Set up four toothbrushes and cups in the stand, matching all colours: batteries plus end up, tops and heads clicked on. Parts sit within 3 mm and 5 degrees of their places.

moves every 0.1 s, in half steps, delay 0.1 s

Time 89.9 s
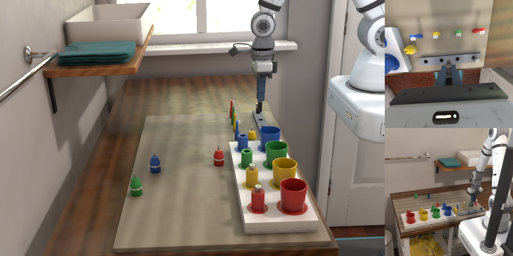C523 R552612566500600500500500600013e594470562

R468484398
R467488396
R467490396
R467492396
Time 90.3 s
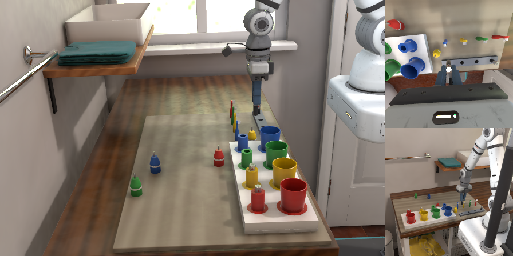C523 R545608543500600501500499600013e594470549

R467492396
R467490396
R465490397
R467490396
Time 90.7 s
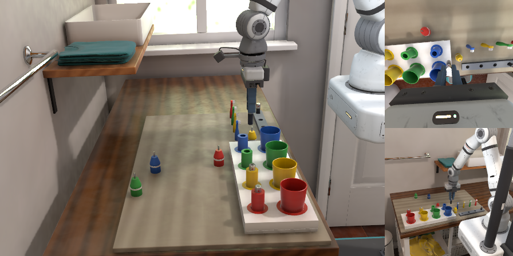C523 R538606521500600500500500600013e591473540

R467492396
R469492400
R472498412
R477506429
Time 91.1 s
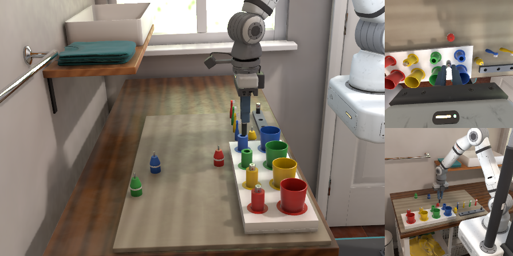C523 R532604500500600500500500600013e587478530

R487514456
R494516481
R498512496
R500504500
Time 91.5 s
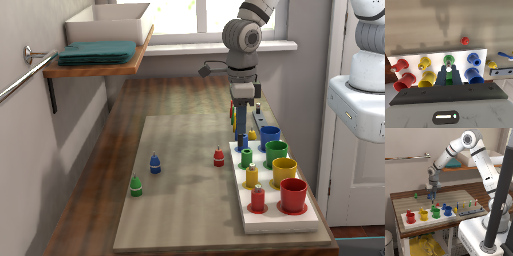C523 R529607492500600500500500600013e584481526

hold
hold
hold
R509502500
R518504501
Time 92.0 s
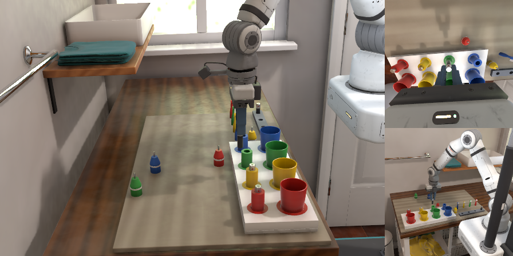C523 R530607492500600500500500600013e585481526

R521504502
R518506501
R512508501
R506510499
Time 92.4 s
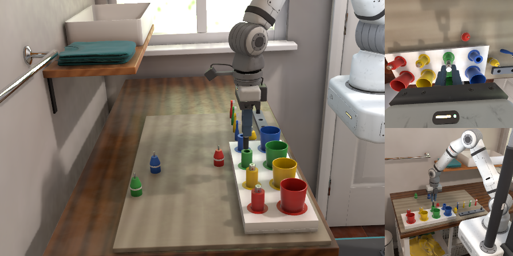C523 R533609492500600500500500600013e586480526

R502514499
R502518499
R500512500
R500504500
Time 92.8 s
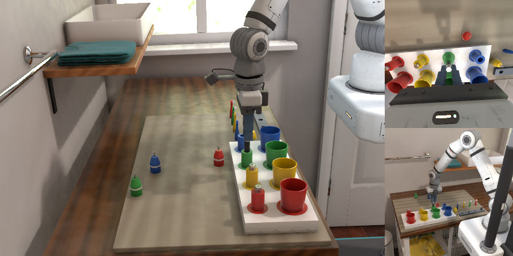C523 R533612492500600500500500600013e584482525

hold
hold
R500508500
R500518500
R500526500
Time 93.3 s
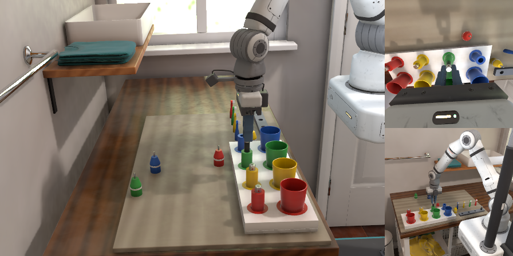C523 R533613492500600500500500600013e583483524

R500528500
R500526500
R500520500
R500510500
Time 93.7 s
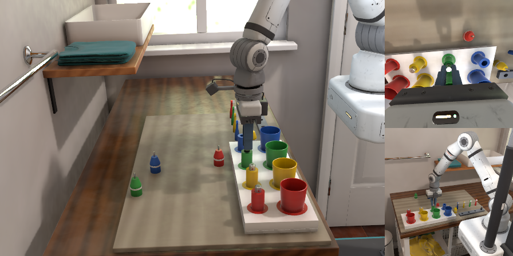C523 R533618492500600500500500600013e581485523

hold
hold
R503500501500500500515
hold
hold
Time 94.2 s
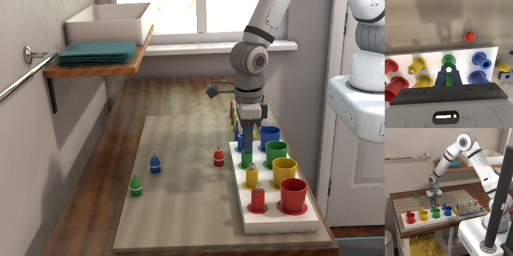C523 R534619492500600500500500600013e580485522

hold
hold
R500500500
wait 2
R500484500
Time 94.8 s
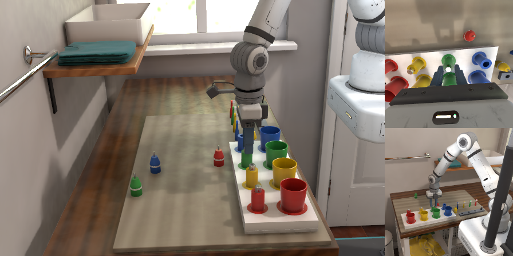C523 R534619492500600500500500600028e580485522

R500466504
R503444516
R508432534500500500503
R513448560
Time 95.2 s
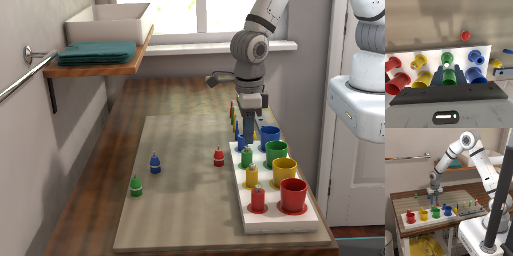C523 R534609495500600500500500600028e586479527

R519474581
R521498596
R523510601
R525516605
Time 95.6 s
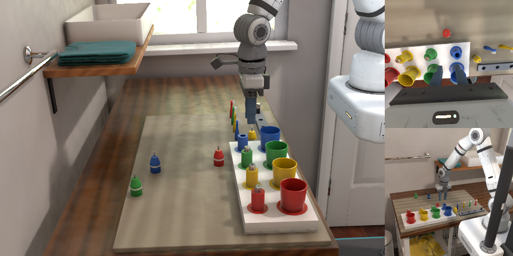C523 R538606511500600500500500600031e590475535

R524518608
R523518606
R523516606
R525516605
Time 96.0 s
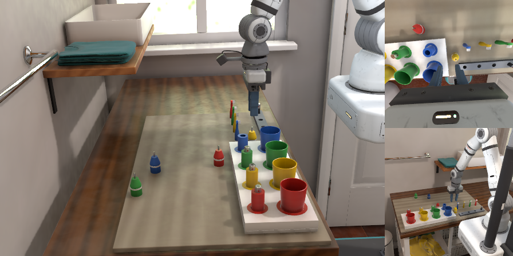C523 R543611536500600499500501600031e591472547

R524516608
R524518608
R523516606
R523516606
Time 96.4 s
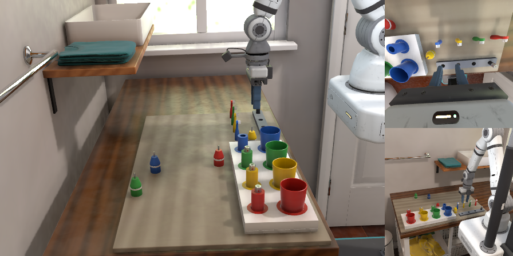C523 R548614558500600499500501600031e590472558

R523516606
R523518606
R522518604
R519518592
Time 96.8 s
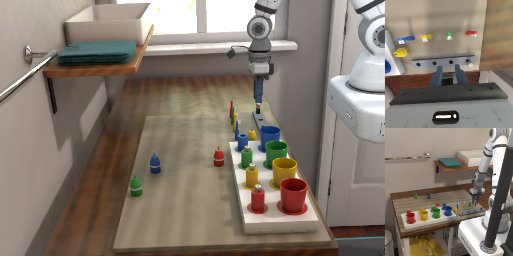C523 R553618580500600499500501600031e589473571

R516516576
R510518548
R504518524
R500512509
